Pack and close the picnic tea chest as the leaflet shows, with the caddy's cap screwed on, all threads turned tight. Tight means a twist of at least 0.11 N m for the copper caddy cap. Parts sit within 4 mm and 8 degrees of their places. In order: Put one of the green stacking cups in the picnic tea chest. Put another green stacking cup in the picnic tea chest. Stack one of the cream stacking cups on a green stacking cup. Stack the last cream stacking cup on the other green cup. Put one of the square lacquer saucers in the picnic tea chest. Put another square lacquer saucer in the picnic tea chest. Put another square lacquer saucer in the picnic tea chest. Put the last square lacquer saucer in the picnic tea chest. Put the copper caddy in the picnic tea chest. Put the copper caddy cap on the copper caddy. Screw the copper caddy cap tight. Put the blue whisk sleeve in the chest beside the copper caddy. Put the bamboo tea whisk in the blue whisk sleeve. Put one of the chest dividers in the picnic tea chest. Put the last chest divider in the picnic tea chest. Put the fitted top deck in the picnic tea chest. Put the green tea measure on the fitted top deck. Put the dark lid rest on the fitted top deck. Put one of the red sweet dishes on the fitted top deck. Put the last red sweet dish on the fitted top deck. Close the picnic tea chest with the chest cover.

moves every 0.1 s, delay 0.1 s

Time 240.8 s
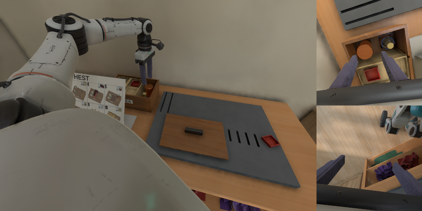C544 R589564191500600500435500576128e584526122 L485604402499600500461500408064e436531344 E549544

L545500481500509500500
L546501480500509500500
L546500480500508499500
L543501482500508499500
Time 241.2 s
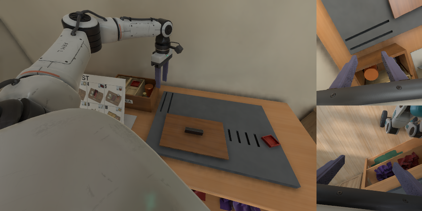C544 R589564191500600500435500576128e584526122 L505604393499600500450500414064e446529346 E549544

L539501484500507499500e527496501
L531502487500506500500
L524501490500505500500
L513501494
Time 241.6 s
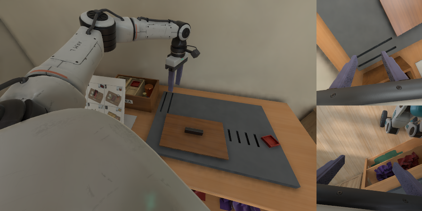C544 R589564191500600500435500576128e584526122 L520605387499600500441500419064e457528346 E549544

hold
hold
hold
hold
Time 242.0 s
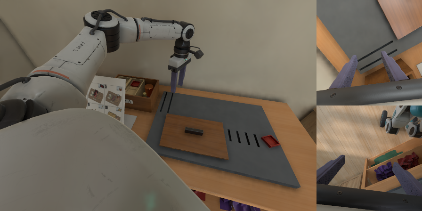C544 R589564191500600500435500576128e584526122 L523605386499600500440500420064e460529346 E549544

B500500497
L500500500 B500500489
B500500477
L501500500 B500500465
R500500499 L502500499 B500500454
